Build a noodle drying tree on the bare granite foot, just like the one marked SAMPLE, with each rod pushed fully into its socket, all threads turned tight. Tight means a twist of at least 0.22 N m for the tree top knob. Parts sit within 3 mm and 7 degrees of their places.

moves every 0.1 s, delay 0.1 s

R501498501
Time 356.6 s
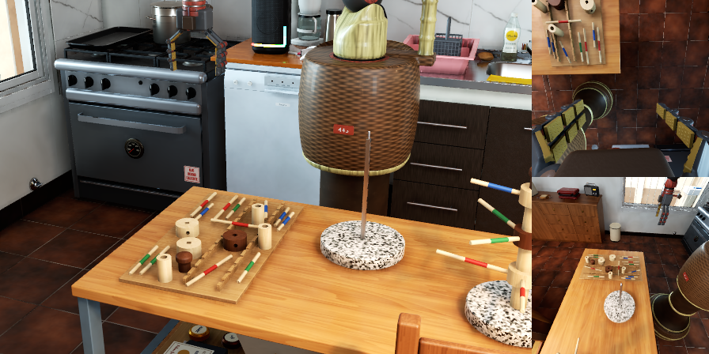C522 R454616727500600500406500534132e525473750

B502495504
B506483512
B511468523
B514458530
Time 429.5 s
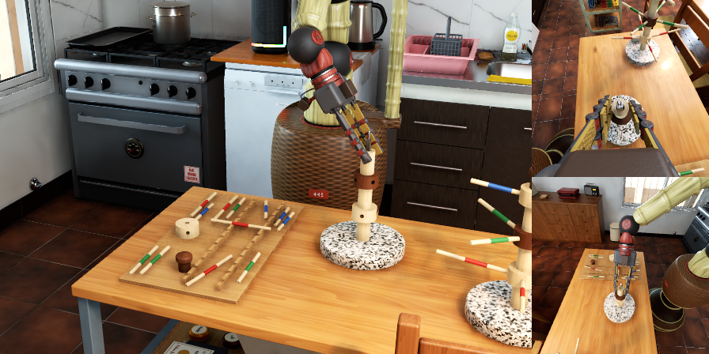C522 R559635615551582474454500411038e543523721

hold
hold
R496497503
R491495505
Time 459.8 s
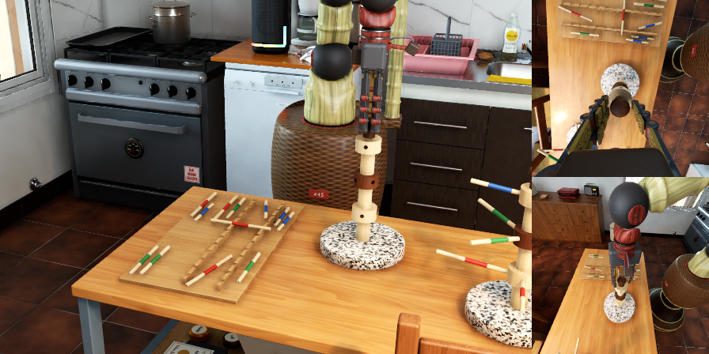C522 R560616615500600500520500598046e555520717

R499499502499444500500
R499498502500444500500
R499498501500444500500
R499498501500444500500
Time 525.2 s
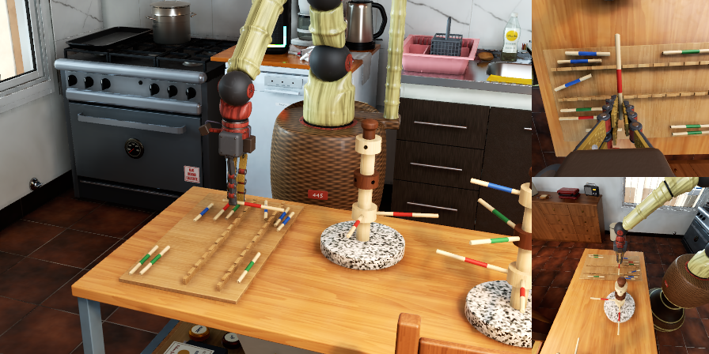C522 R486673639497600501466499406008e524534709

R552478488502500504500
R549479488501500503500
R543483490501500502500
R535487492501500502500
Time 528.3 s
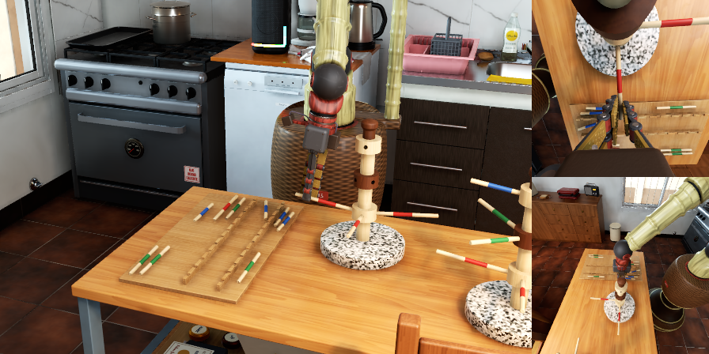C522 R528665627486599505467500406008e546531706

hold
R500498501500500500512
hold
hold
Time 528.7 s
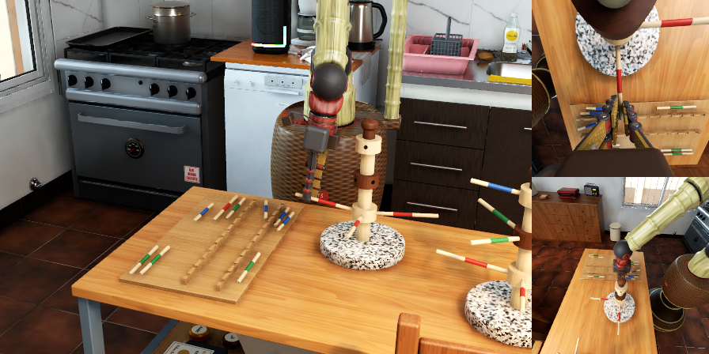C522 R528665627486599505467500406008e547532706

R500499501
hold
hold
hold
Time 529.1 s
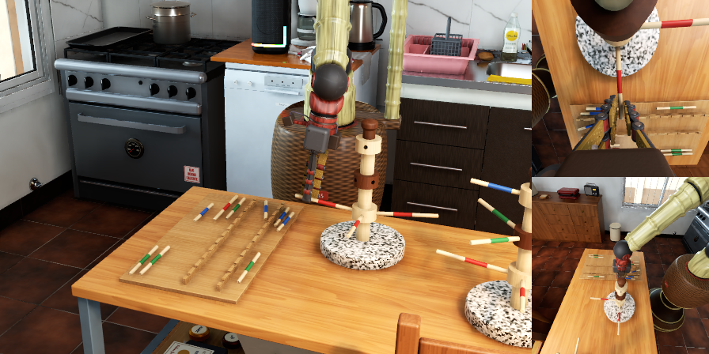C522 R528665627486599505467500406013e547532706

hold
R499497501
R499492501
R498485502
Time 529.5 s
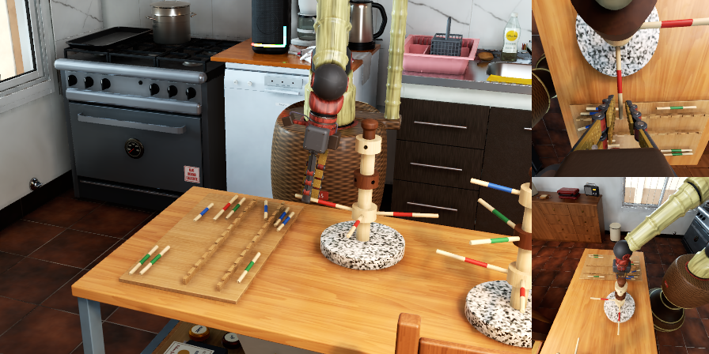C522 R528665627487599505467500406020e547532706

R493478507499504499500
R488475512499509499500
R482483518499514499500
R478493521499517499500
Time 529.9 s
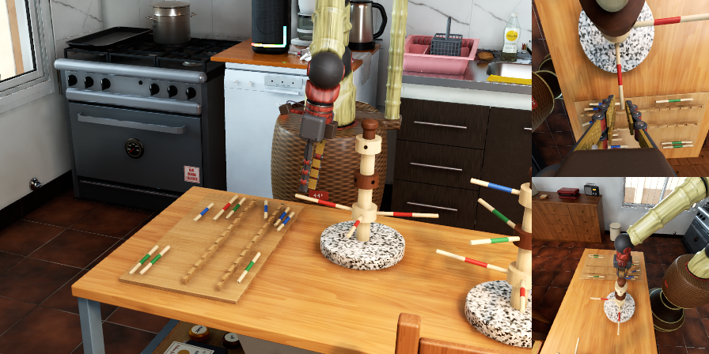C522 R526658629488599505461499408020e546528711

R476500523499519498500
R476499523499520498500
R476500524500520499500
R477500524499519499500
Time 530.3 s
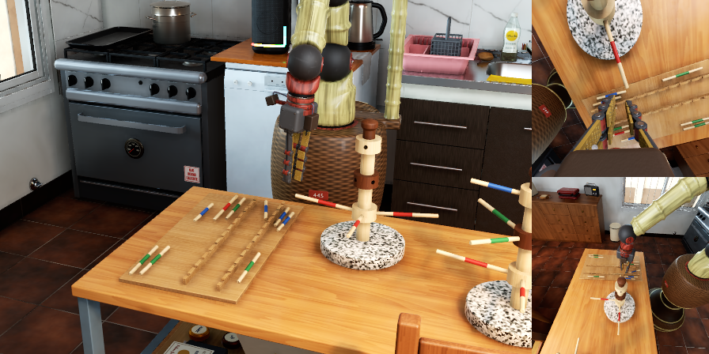C522 R516657638491599506439499421020e542525717

R478502524499519499500
R477503524499519499500
R477505523499520499500
R478506522499520500500
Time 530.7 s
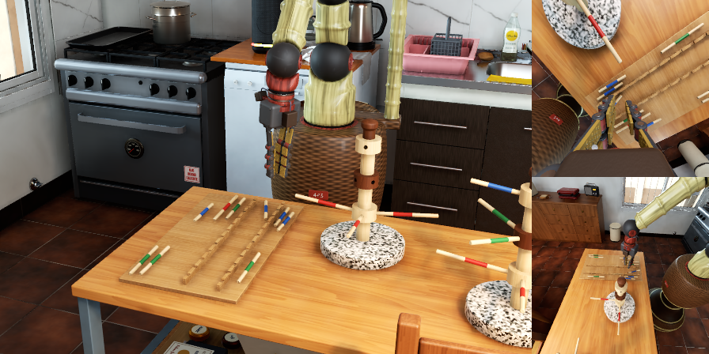C522 R508658646494600506421499438020e538524722

R478507522499519500500
R479509522499519500500
R479512522498519500500
R480512521498519500500
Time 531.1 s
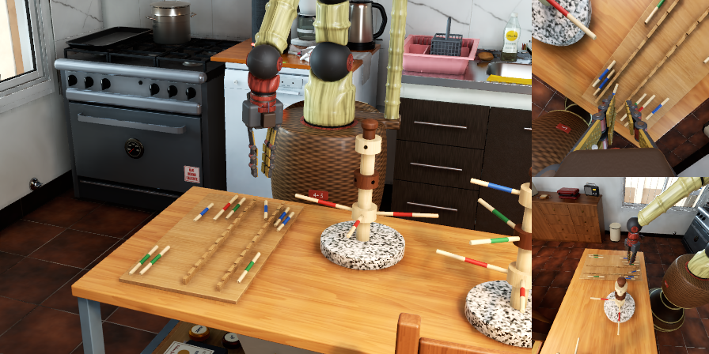C522 R499661655497600505407499463020e534524725

R480513521498520500500
R480514521499520500500
R480515521499519500500
R480515521498519500500
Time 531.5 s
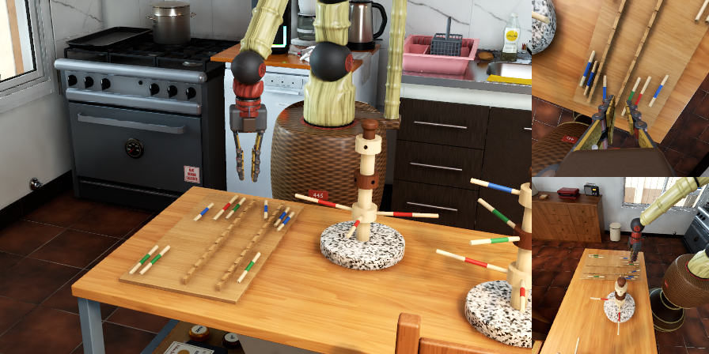C522 R490668665499600503400500494020e529525727

R480515521498519501500
R481515521498519501500
R484518518499517501500
R487521515499514500500
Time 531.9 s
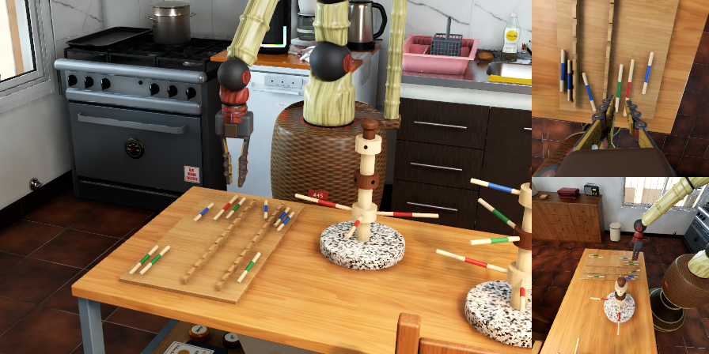C522 R482675673500600501402500522020e524527728

R492518508
R497512503
R501507501500500501500
R502504501
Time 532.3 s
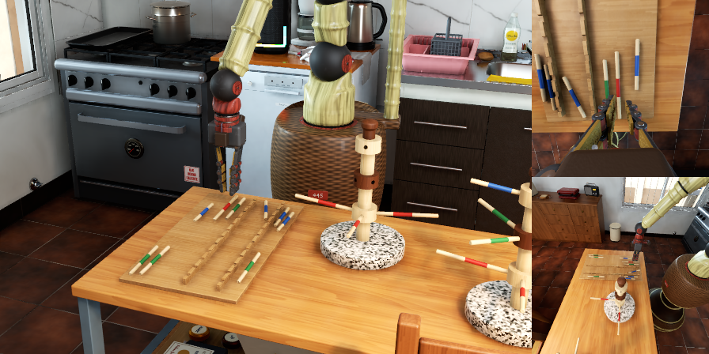C522 R477682677500600500406501534020e519531726

R501501501
hold
R501499501
hold
hold
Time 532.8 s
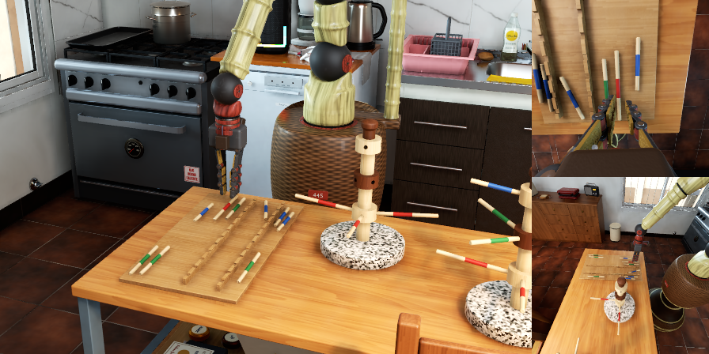C522 R478684677500600500406500534020e519531726

hold
R501498500
R502498500
hold
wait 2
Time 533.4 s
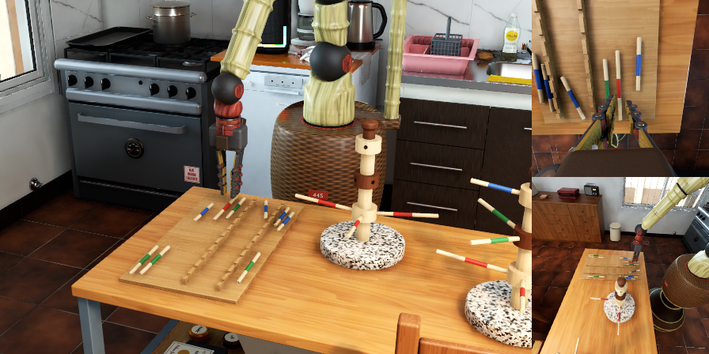C522 R478684677500600500406500534020e519531726

R501502501
R501505502
R500508502499501500500
R500508501
R501509501
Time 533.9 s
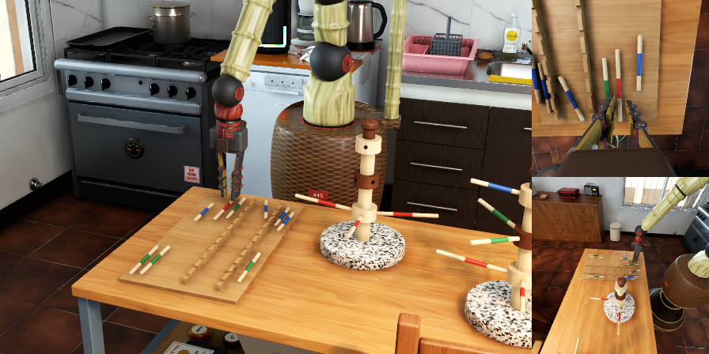C522 R478686677500600500406500534020e518532725

R501509501500500500500
R501508501
R501507501
hold
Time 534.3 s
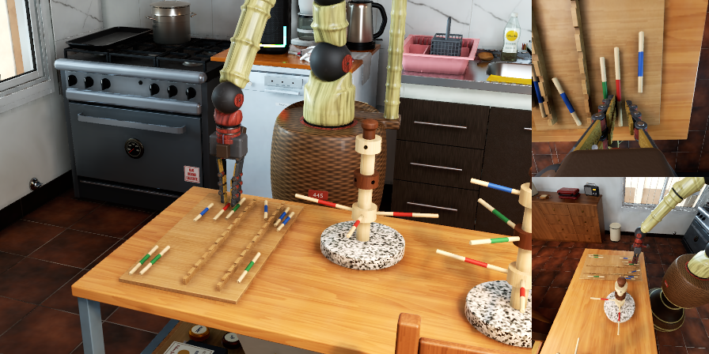C522 R478690677500600499406500535020e516535723

R500501501500500500497
R500501501500500500490
hold
hold
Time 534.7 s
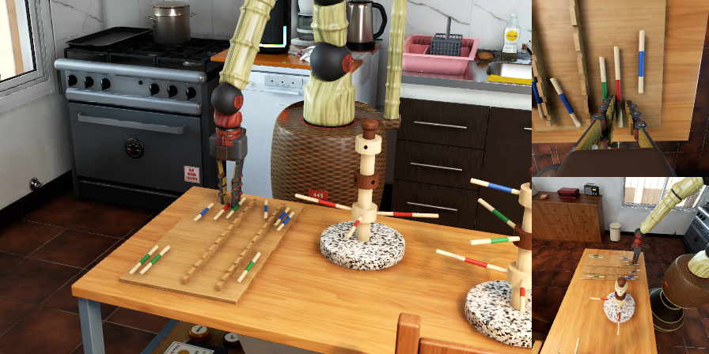C522 R478691677500600500406501535020e516535722

hold
R501501501500500500493
R501500501499500500495
hold
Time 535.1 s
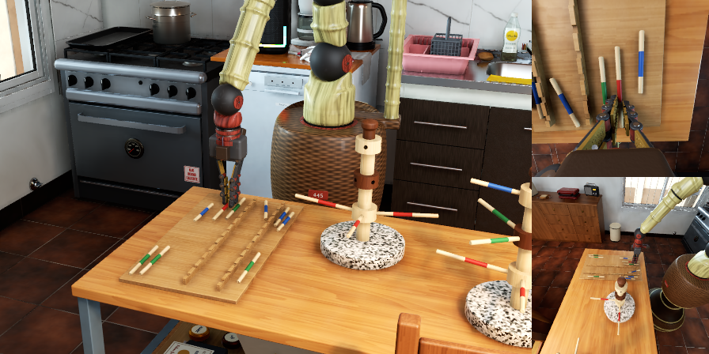C522 R478691677500600500406500535009e516535722

hold
R501500501
hold
R501497501
R501490501
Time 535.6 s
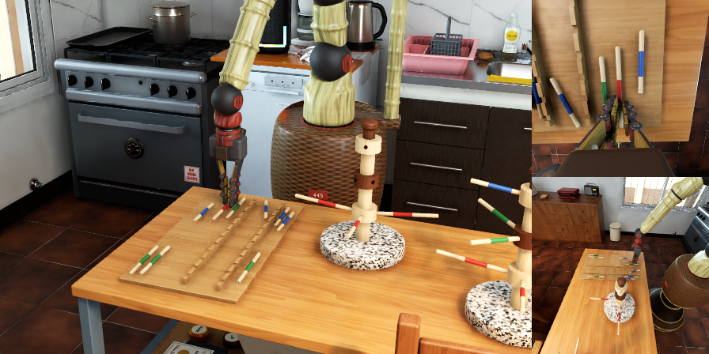C522 R478691677500600499406501535008e516535722

R505478500
R512466499501500500500
R526466496
R542475491502499499500
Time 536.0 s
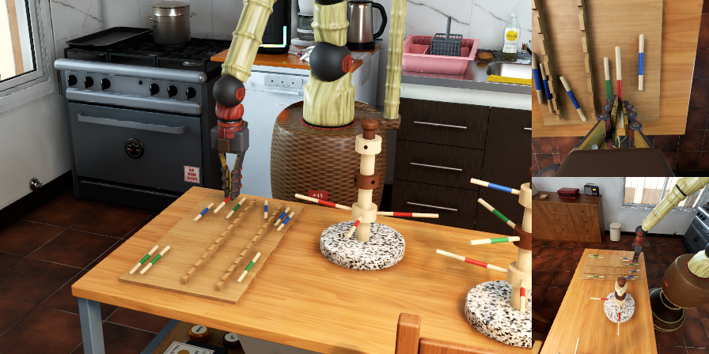C522 R479686677500600499406501535008e520531726

R554484488503499499500
R558487487
R558487487502500498500
R558488489502500497500
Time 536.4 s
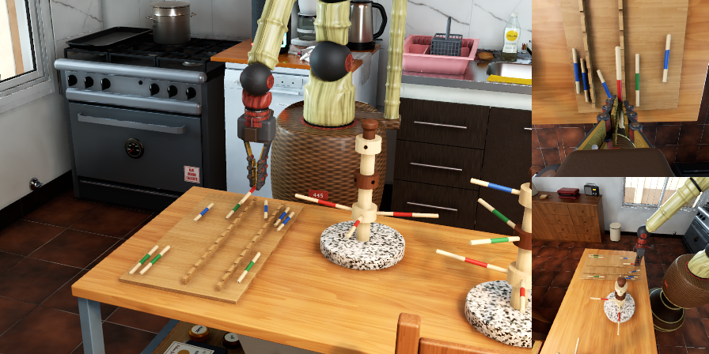C522 R499676672499600502406499534008e532525728

R557487487502500497500
R557487488502500498500
R557488488502500498500
R557488489502500498500
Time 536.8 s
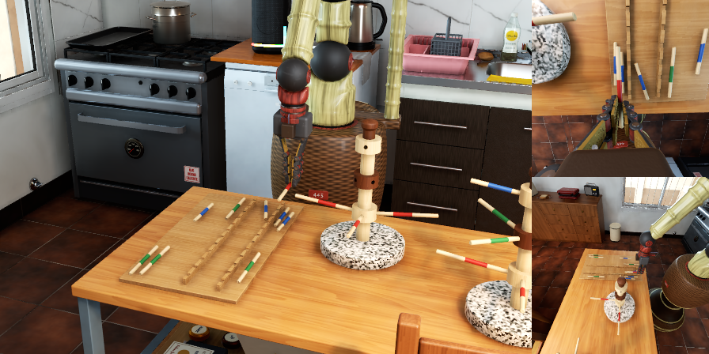C522 R520672667501600505406499534008e542523729

R556487488502500497500
R556487488502499497500
R557488488502499497500
R557488488502500498500
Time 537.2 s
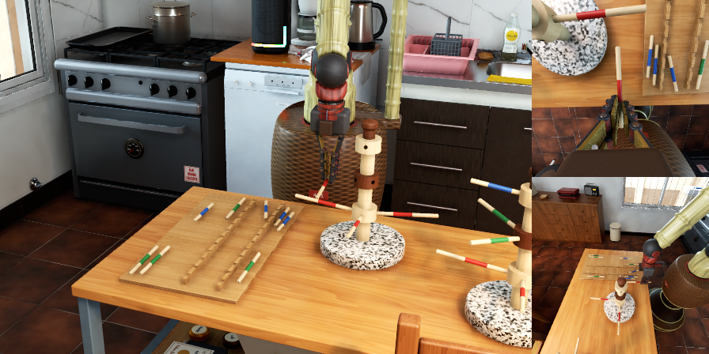C522 R543667662502600508406499534008e550522728

R553488489502500498500
R547489490502500498500
R535494490
R519500488
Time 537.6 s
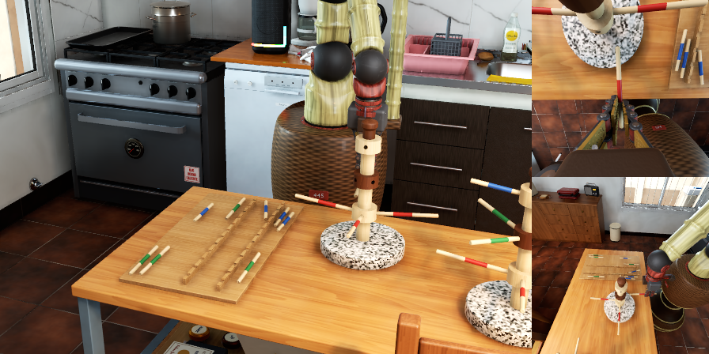C522 R566663657503599511406499533008e558522724

R506504489
R500505491
R498504494500500499500
R498502497
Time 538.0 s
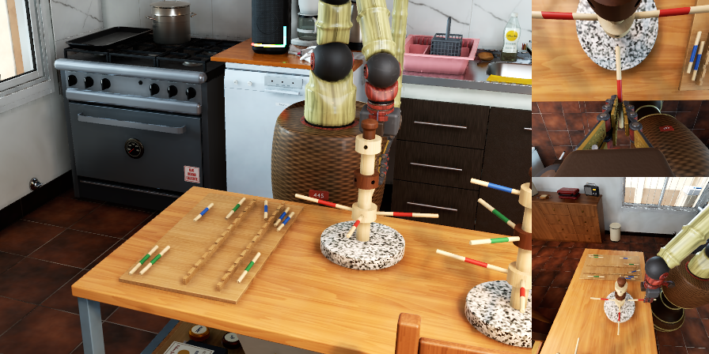C522 R573664651504599512406500533008e559524720

R499500499
R499499500
hold
hold
hold
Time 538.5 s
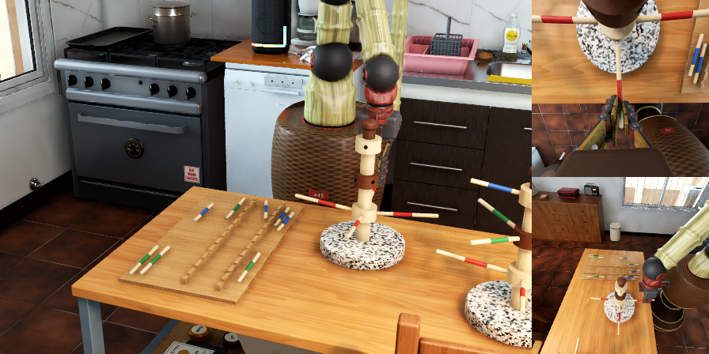C522 R572665650505599512406500533008e559525718

hold
hold
R498499502
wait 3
R499498499
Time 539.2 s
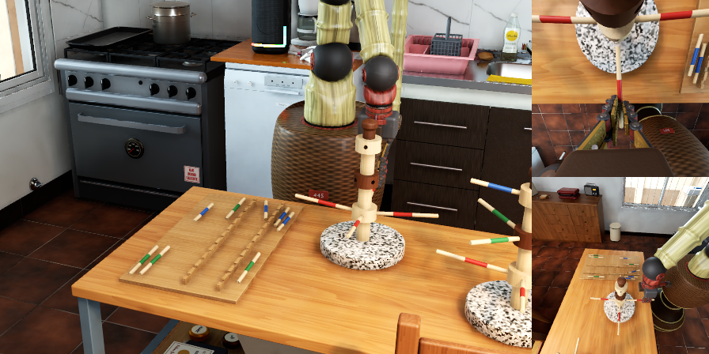C522 R572665650505599512406500533008e559525718

R498497496
R497498494
R496499493
R496500492
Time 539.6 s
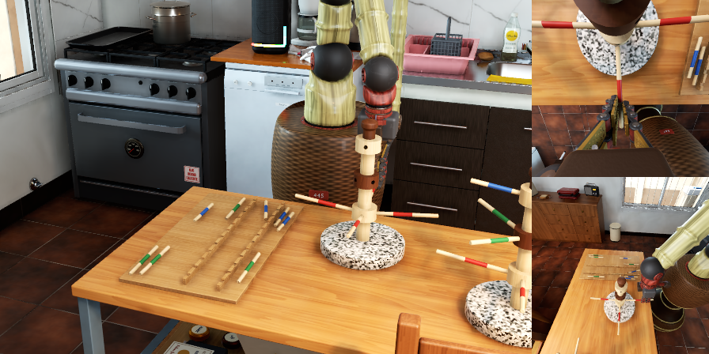C522 R571665648505599513406500533008e559525717

R496499491
R496500491
R496500491
R497499495
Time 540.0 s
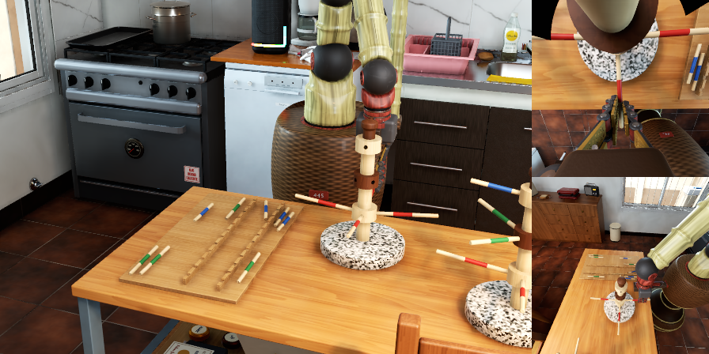C522 R570665644505599513406500533008e559527714

hold
hold
hold
R500498499
R500498499499501501500
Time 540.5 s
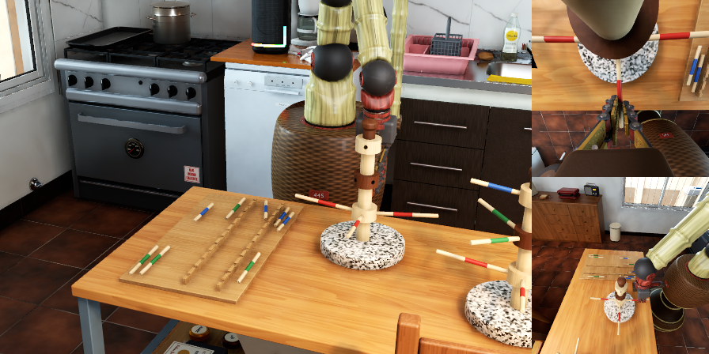C522 R570666643505599513406500533008e558528713

hold
R500497499499502500500
R500497499499502499512
R500497499499501500500
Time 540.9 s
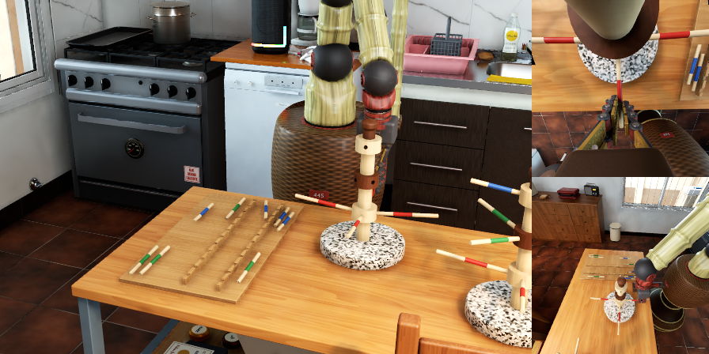C522 R570666643505599513406500535008e559528713

R499498499
hold
hold
hold
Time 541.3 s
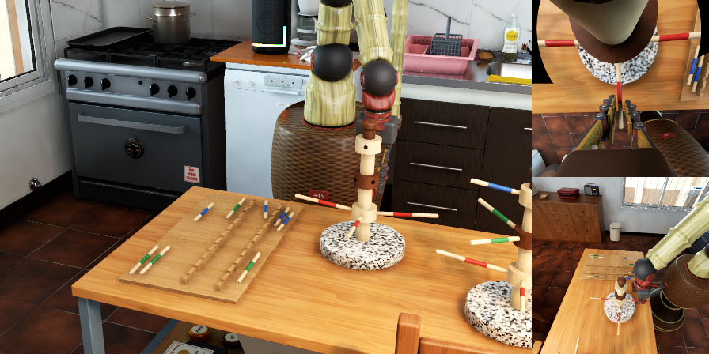C522 R570666642505599513406500535020e559528712

R500497502
R499492502
R497486503500499500500
R489480507500498500500
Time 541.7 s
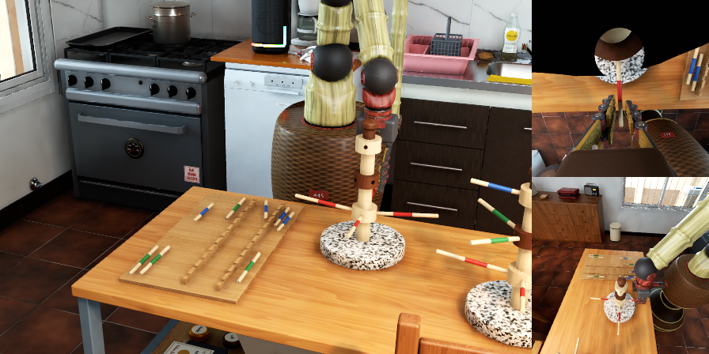C522 R570664643505599512406500535020e559527713

R479480511499498500500
R465490515
R454503518498500501500
R448512519
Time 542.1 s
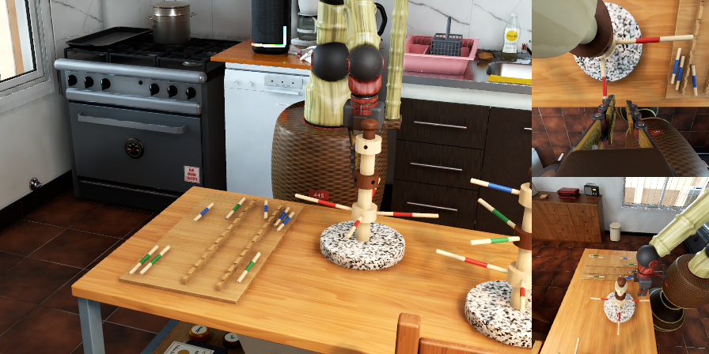C522 R559659648504599511406501533020e555523720

R448512518498500501500
R448511518498500501500
R449511519498500502500
R449511519498500502500
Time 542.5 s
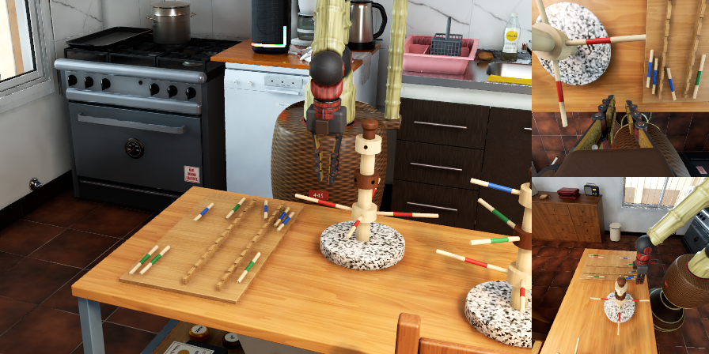C522 R538664655504600508406501533020e548523724

R448511519498500502500
R448511519498500502500
R448511518498500502500
R448511518498500502500
